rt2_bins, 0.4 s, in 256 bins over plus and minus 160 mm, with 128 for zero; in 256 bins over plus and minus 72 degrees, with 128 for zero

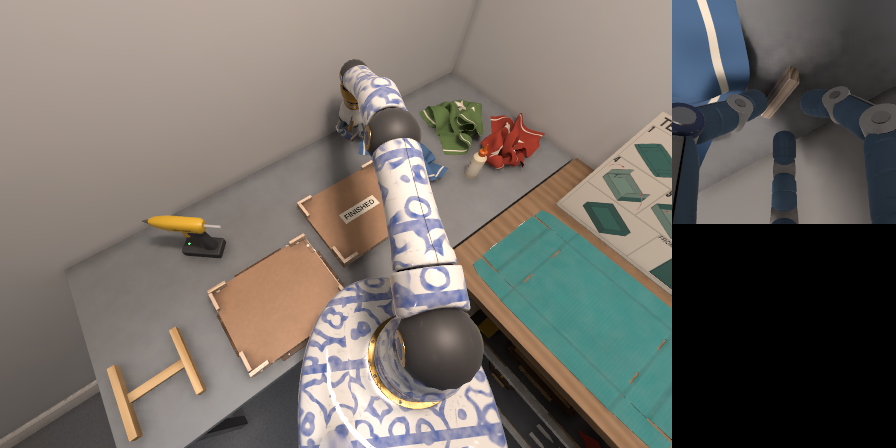R 768 7 33, 25 -8 -96, 72 68 13, 28, tips 0 -22 147, 19 11 146, -19 11 146. Base. Head -6 60. Camera 6 144 765, 49 -5 -87, -10 -100 0

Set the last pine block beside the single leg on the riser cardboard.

0 128 128 119 128 128 128 206 128 130 128 127 128 128 129 128 128 128 128 128 128 128
